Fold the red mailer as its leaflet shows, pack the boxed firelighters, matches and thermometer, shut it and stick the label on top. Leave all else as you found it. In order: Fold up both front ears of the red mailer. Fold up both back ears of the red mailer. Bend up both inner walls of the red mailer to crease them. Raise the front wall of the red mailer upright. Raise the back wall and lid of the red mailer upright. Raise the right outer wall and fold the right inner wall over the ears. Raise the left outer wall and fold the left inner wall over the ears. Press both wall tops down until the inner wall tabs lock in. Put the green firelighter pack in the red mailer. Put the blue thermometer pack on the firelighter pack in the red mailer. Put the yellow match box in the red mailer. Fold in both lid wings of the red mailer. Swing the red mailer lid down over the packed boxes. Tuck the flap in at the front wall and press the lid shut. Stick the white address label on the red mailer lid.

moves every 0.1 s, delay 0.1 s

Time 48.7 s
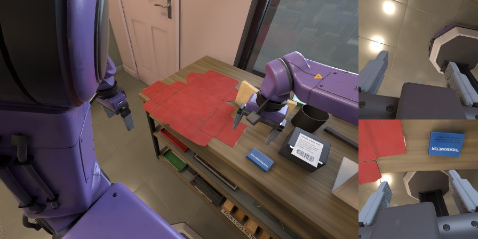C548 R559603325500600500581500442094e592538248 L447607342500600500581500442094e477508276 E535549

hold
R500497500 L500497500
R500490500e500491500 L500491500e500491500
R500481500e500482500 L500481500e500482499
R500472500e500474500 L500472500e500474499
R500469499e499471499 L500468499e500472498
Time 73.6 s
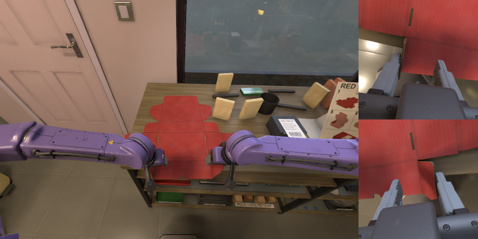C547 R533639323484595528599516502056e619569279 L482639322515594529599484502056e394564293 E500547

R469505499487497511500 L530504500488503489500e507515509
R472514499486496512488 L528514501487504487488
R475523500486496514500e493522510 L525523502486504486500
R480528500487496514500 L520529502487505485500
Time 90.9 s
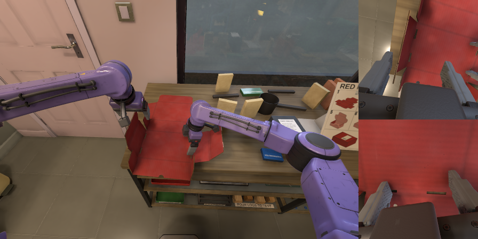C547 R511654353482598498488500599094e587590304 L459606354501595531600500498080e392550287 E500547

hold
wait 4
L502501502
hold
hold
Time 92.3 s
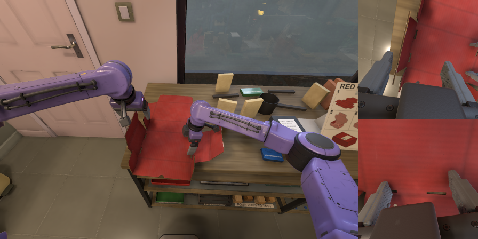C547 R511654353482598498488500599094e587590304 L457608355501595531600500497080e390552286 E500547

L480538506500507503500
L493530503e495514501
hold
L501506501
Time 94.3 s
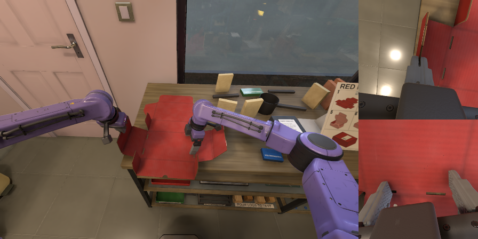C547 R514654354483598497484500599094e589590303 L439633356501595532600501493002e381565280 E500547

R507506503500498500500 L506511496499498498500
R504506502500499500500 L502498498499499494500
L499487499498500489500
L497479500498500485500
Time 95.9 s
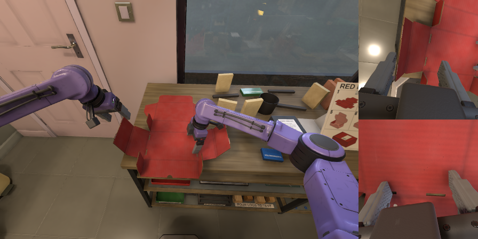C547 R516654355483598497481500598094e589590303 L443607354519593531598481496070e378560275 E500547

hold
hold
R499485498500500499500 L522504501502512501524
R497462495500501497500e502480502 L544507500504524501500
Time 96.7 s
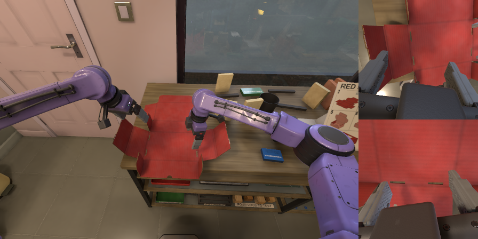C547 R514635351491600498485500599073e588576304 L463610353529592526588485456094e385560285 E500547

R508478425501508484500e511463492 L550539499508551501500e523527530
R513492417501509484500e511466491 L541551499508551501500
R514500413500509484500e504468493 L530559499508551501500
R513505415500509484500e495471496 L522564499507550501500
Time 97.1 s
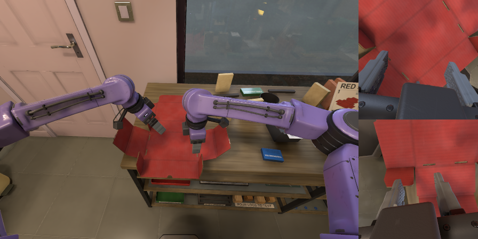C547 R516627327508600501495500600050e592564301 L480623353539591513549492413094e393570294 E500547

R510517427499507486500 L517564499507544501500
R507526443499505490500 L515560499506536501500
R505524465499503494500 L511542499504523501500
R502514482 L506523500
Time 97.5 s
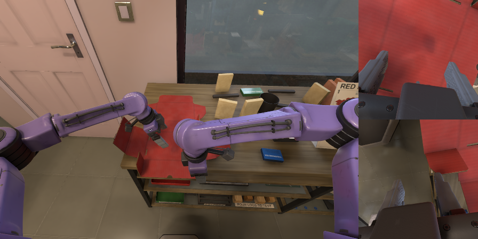C547 R520633304522597500503500600050e589560302 L486643353541591500502499400094e401581300 E500547

L502507500
hold
hold
hold
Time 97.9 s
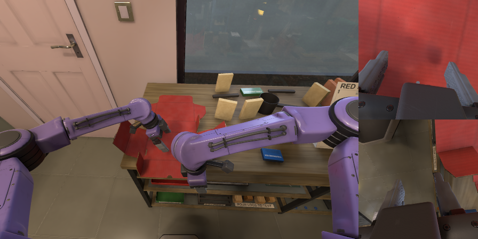C547 R520635301524597499504500600050e588560302 L487647353540591498496500400094e402582300 E500547

hold
hold
L499499499
hold
hold
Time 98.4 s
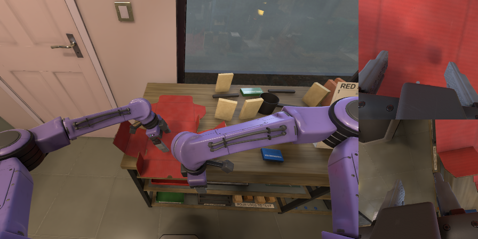C547 R520635301524597499504500600050e588560302 L487646352540591499496500400094e401582300 E500547

hold
R501515500 L502511500
R501528501e498520505 L503522500
R501535504e497525506 L504529500
R500528509501500500500e498522505 L503526500
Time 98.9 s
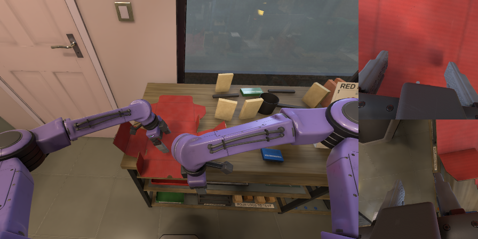C547 R520640301524597499504500600050e587565304 L487651352540591498496500400094e403584300 E500547

R500512515504500502500 L501517500e501511499
R501496521507500504500
R501484530511500508500
R502477537514499510500
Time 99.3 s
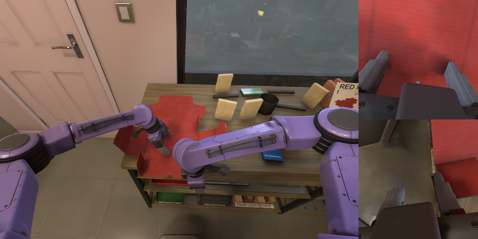C547 R520644306522598503504496600049e590567304 L488653353541591498496500400094e403586301 E500547

R501479545517498511500
R502485549518498511500e525507488
R502493551518497511500e525514488
R502500550517497510500e521520490 L501512499500501500500
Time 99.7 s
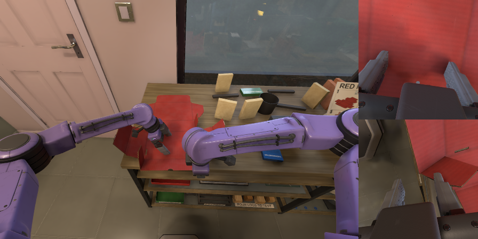C547 R520637318511598519504480598050e596566301 L487653354541591499496500400093e403586301 E500547

R502506545512498507500
R502509538507499504500
R501506528506499502500
R497502519508499502500
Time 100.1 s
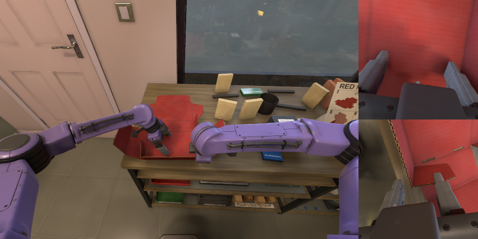C547 R521638333502594535504465593050e601572298 L488653354541591499496500400093e403586301 E500547

R476500512508495511500e501512500
R452500506503492519500e495519504 Le500506499
R434505500490493519500e476518515
R431508495477496513476e457512523
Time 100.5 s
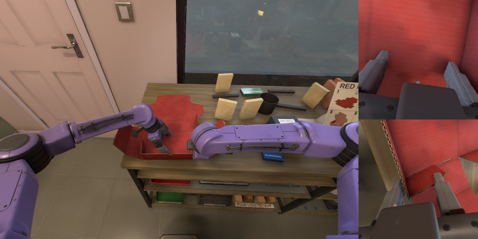C547 R512637336488590541504459591050e599576300 L487653354541591499496500400093e403586301 E500547

R447509492467498507500e455506522
R468506491465499504490e468507514
R487503494474500503474
hold
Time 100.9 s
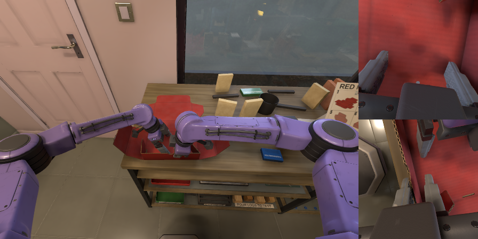C547 R497640333480598508504492600008e587579305 L488653354541591499496500400093e403586301 E500547

hold
R499501499 L499509501
R499507499 L494499510500500502500
R499512499 L487488523501500506500
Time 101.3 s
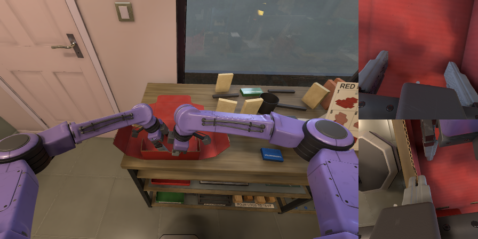C547 R496640333480598502502498600002e586579306 L487653353541591498496500400094e403586301 E500547

R500513499 L475485544501500517500
L468486557501500527500
L462492566501500531500e563483524
R500513499497502501500 L458495566502500529500e565492520
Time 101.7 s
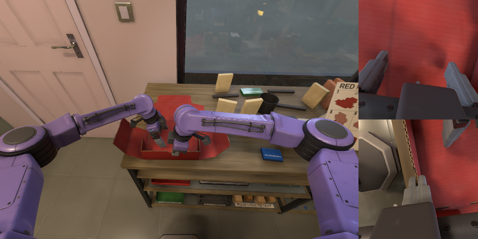C547 R496640333480598503502497600002e586578306 L480650367522598499495500400094e416580307 E500547

L453496551501500520500e541499509
L452497531e511501501
L462498504
L478498483
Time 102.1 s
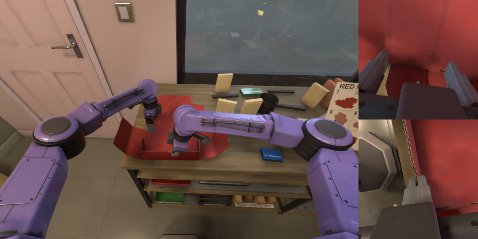C547 R496641333480598503502498600002e586579306 L465648382501600500495500400094e424580309 E500547

L492493476
L498487478
L500482479
L500480476
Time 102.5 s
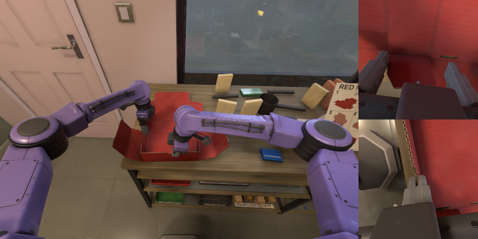C547 R496641332480598501499499600002e586579306 L461645376500600502495502400094e413576306 E500547

L501481470
L500484466497500500493e476488488
L500490465
L500496465497500500492
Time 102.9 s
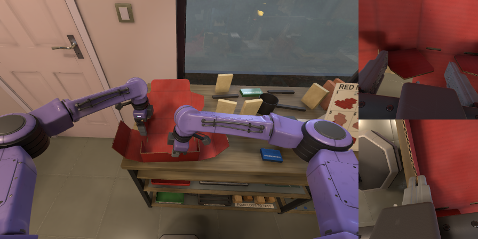C547 R496641333479598501499499600002e586580306 L461637367500600503495503400088e405570303 E500547

L500501469
L500505473
L500506480
L500506486
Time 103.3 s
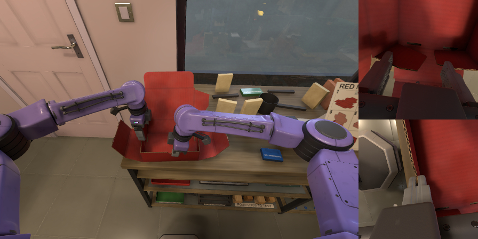C547 R496640333479598501499499600002e586579306 L461636357500600503495503400080e400568299 E500547

L501507493
L502509497
hold
L501508501
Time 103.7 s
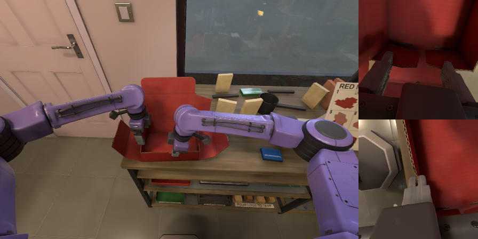C547 R496640333479598501499499600002e586579306 L461636354500600502495502400080e399568299 E500547

hold
hold
R500513503498506500518
hold
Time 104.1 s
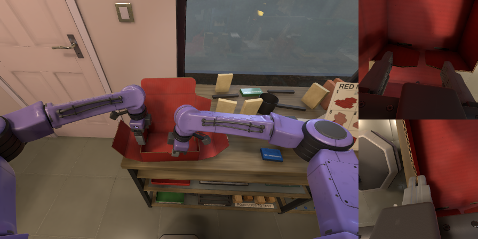C546 R496642333480598501500499600017e586580306 L461637354500600502496502400080e399568299 E500547

R499508503
hold
R500489501
R500468501e503486500
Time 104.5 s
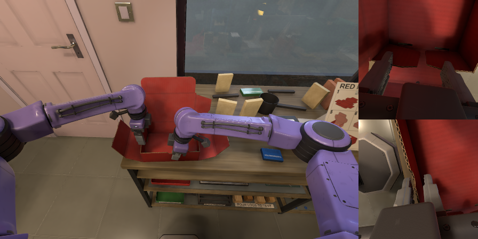C547 R496643333479598501504500600020e586580306 L461636354500600502496502400080e399567299 E500547

R504448503500505502500e510474496
R512435505499515506500e522470490
R528440509497525509500e538473481
R547454513496533512500e554485470
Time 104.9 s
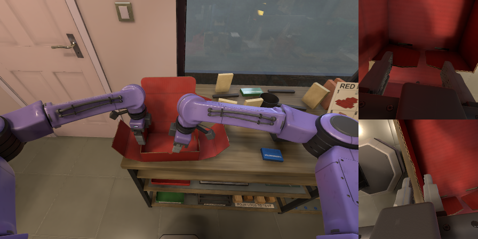C547 R498626333476597503513500599020e589573305 L462636354500600502496502400080e399567299 E500547

R563472517495536513500e563496460
R572486520496538514500e566505451
R576494521496538514540e561510446
R576497521495539514540 Le500507501
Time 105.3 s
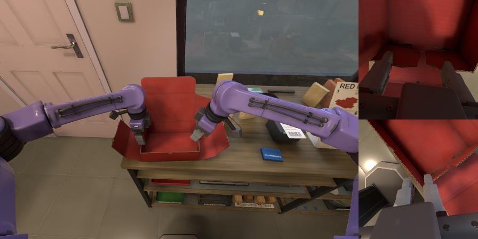C547 R518616338464593511551509585023e608570293 L461636354500600502496502400080e399567299 E500547

R576497522495539514540
R576498522495539514520
R574504523496538514500
R570515525496538513500
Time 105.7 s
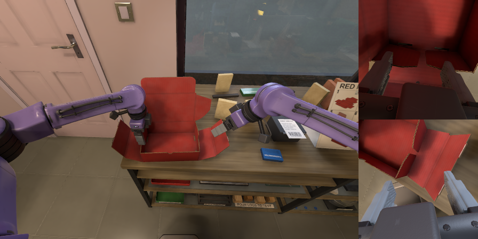C547 R547615346456586527583527549080e627574269 L461636354500600502496502400080e399568299 E500547

R558532528496538513500
R542550529496538513500
R525562528497532511500
R514567527498520507500
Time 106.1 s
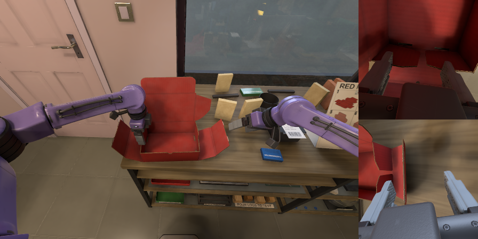C547 R563628355459581542591541509080e630577261 L461636354500600502496502400080e399568299 E500547

R495558521499509505500e492517518
R471540512500502506500e490516522
R448517504500500510488e489511523
R436498501500500514500e489507522
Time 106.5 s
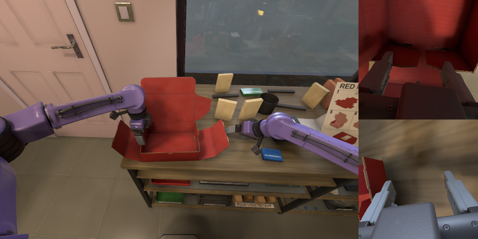C547 R558644359456578544587549502078e627582267 L461636354499600502496502400080e399569299 E500547

R434486499500500515479
R436479499500500513500
R437478499500499508493
R438479499500499502500
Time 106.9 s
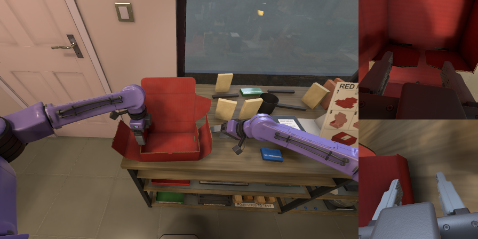C547 R539638359445571545580560502050e624583273 L461636354499600502496502400080e399569299 E500547

R442483499500499493500e474492537
R451486500500499482500
R464496500501500472500
R477506501501500465500
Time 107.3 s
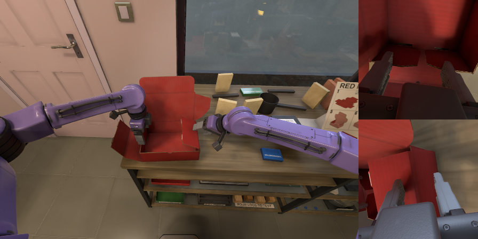C547 R519632358455578544587549503050e613578288 L461636354499600502495502400080e399568299 E500547

R486518502502501462497e448480541
R492527502501500461500e443486538
R497533502501500467500
R501535502500500479500
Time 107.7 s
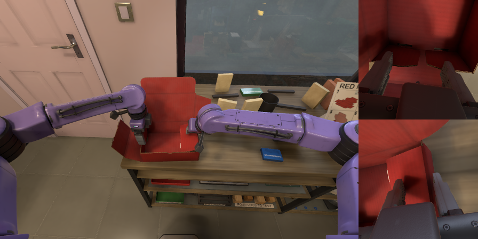C547 R516639358491589545600509503047e596573301 L462636354500600502495502400080e399569299 E500547

R504533502500500490493
R504530502
R506520502499500499497
R511509502
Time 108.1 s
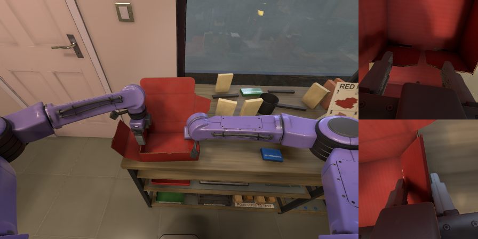C547 R517648358499589546600500503037e592575303 L461636354500600502495502400080e399569299 E500547

R512502502500500500489
R509498502500500500500
R506497502500500500490
R504497502500500499483
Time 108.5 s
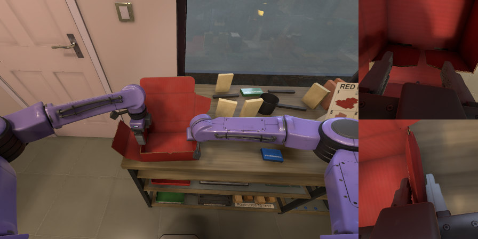C547 R520648358498589546600501503018e594574302 L461636354500600502495502400080e399569299 E500547

R502498501
R501498501
hold
R501499501500500501495
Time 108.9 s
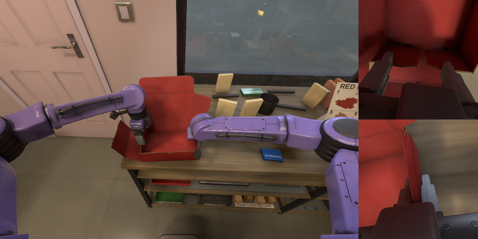C547 R520648358500589546600499503014e594574302 L461636354500600502495502400079e399569299 E500547

hold
hold
hold
hold
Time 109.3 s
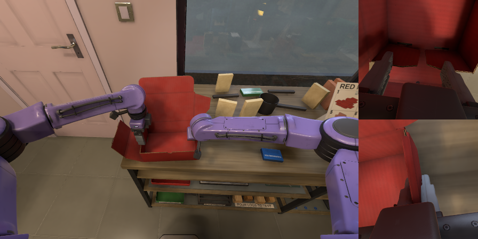C547 R520648358500589546600499503013e594574302 L461636354500600502495502400079e399569299 E500547

hold
hold
hold
hold
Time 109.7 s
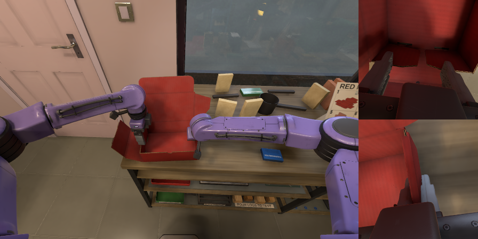C547 R520648358500589546600498503013e594574302 L461636354500600502495502400079e399569299 E500547

hold
L500486500498498499500
L498465500498494497500
L490448500499482491500
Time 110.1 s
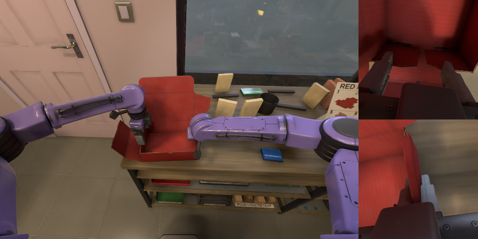C547 R520647358499589546600499503013e594574301 L461633353500600501497501400080e399566297 E500547

L478446497500469486500e469485473
L463459496500460482500
R498499500500500500500 L451473496500456480500
L443486496500455480500
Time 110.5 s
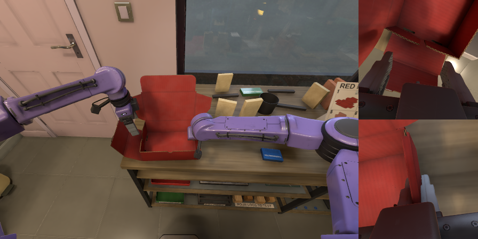C547 R520647358499589546600500503013e594574301 L453618353515599504530499405080e391562291 E500547

L441492495500455480500
R500500499 L441496495500455480500
L442501496500456480500
L445513499500456481500
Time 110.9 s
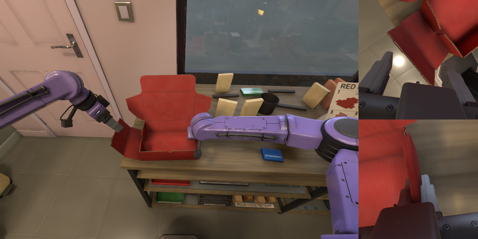C547 R520647358499589545600500503013e594574301 L431616351534592519577484438080e373568267 E500547

L451526502500456481500
L464541506499456481500
L476550508500457481500
L486558510500466485500
